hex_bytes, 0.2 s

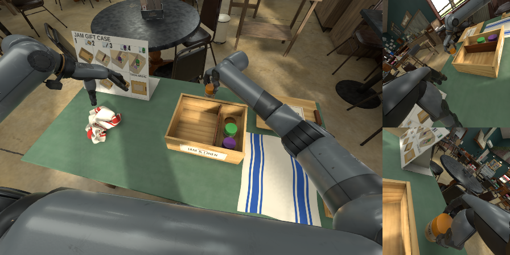R 100 547 582, 0 100 0, -48 0 88, 46, tips 16 14 124, 26 77 125, 6 77 125, -13 41 58. L -298 406 396, 0 100 0, -74 0 -67, 96, tips 17 13 122, 29 -106 123, 6 -107 125, -18 -107 121. Base. Head 8 58. Camera 666, 0 85 53, 100 0 0

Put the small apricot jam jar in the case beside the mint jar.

7F27325AD8027FE78FAB18008008008008008008008008007FE80A7EE800800800800800800000800800800800800800800800800800800800800800800800800
